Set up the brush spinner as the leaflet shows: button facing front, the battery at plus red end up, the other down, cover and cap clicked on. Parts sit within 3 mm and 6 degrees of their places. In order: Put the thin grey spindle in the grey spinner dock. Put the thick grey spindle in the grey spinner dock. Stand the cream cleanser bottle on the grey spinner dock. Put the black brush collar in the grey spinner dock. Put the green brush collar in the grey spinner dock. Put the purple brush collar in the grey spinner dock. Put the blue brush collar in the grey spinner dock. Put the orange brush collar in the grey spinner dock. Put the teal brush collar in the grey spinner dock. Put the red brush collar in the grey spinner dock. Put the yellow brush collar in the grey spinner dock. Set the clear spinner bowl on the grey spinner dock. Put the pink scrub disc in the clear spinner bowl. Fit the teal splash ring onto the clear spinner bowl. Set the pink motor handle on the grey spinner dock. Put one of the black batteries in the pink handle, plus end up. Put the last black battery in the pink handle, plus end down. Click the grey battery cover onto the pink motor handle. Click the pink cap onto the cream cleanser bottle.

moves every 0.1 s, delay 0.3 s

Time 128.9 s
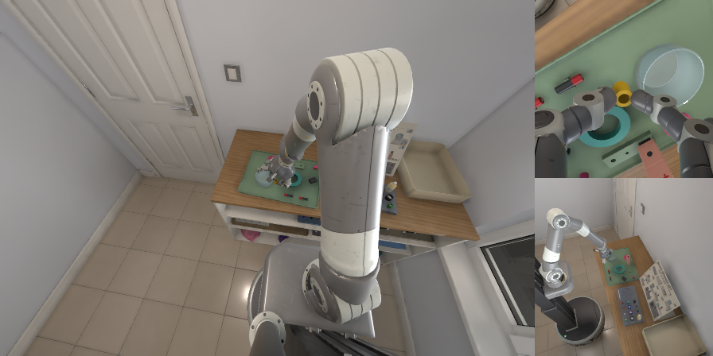C555 R520681372484598515430478568013t500481675i530595676m500517678r470600674e536532305

R553500491500502500500
R552500492500502500500e520500499
R552501492500502500500
R552502492500502500500
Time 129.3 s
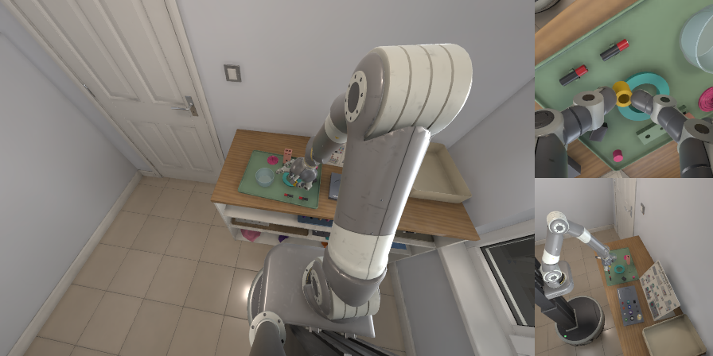C555 R544680368485598516432478570013t500481675i530595676m500517678r470596676e548530303

R553502492499502499500
R552503492499503499500
R551504492
R552504492500502500500
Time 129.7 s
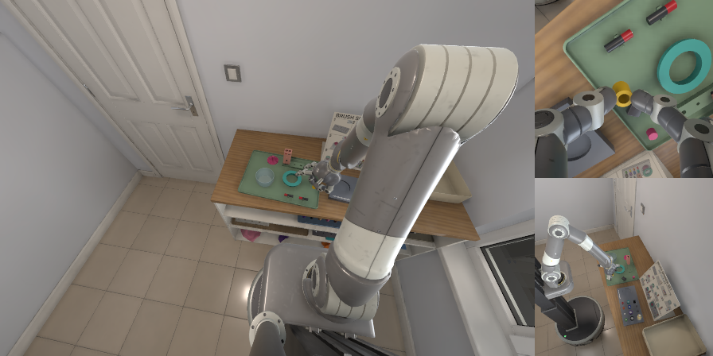C555 R570681364485598516434478572013t500480675i530595676m500517678r470595676e557531304

R553505491500502500500e523508505
R552506492500502500500e523510506
R551506492500502499500e525511505
R552507492501502499500e526512504
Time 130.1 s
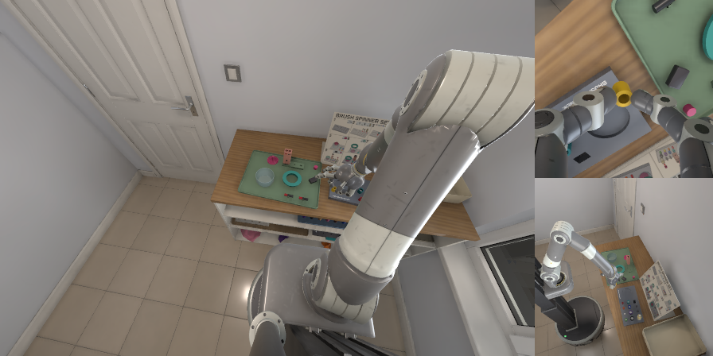C555 R590683361485598516436478574013t500480675i530595676m500517678r470595676e568534305

R552508491501503500500e527514505
R552509491
R551509492500502500500
R548511493500502499500
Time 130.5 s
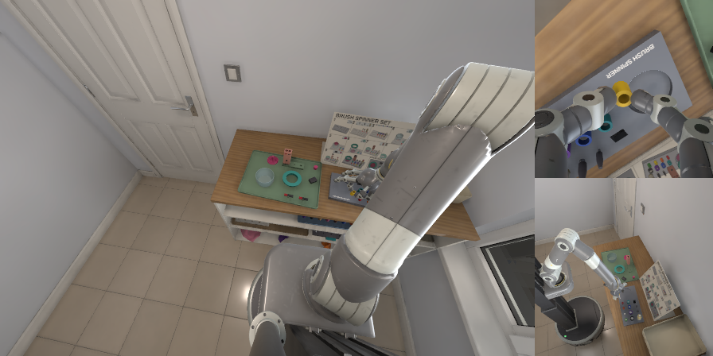C555 R614686358486597517439478576013t500480675i530595676m500517678r470595676e580540308

R545512493500502499500
R538513494
R529513495501501500500
R517512497
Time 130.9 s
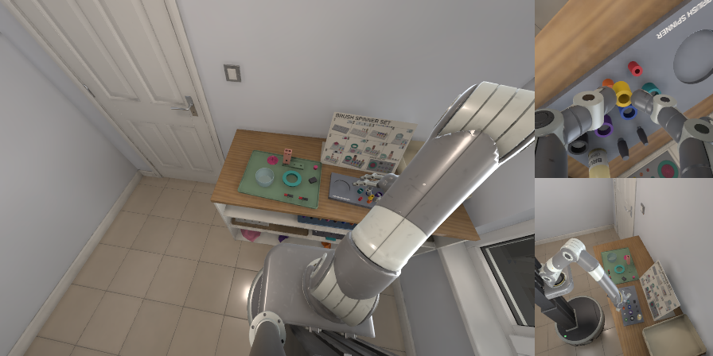C555 R636690355486597518441478577013t500480675i530595676m500517678r470595676e593548310

R507511499500501499500
R502506500
hold
hold
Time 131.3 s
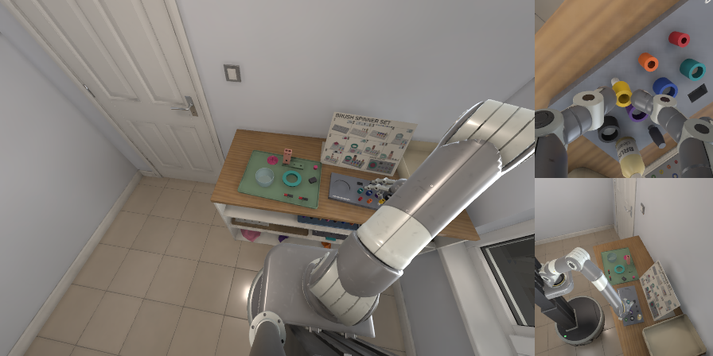C555 R647696353486597518442477578013t500480675i530595676m500517678r470595676e599554310

hold
hold
R499502502498500499500
R498502502496500497500
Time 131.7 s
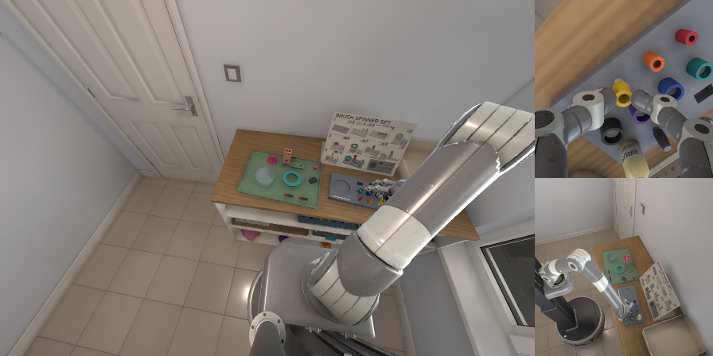C555 R647697353487597518442478578013t500480675i530595676m500517678r470595676e600554311

R498502502
R499502501
R501503499
R501504500t500510496m500487495
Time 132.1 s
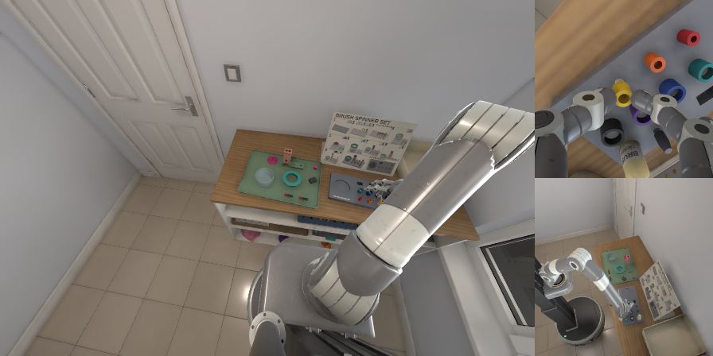C555 R647698353489598515441482579013t500480675i530595676m500517678r470595676e597555313

R499505501
R499504500
R500504499
R500505500
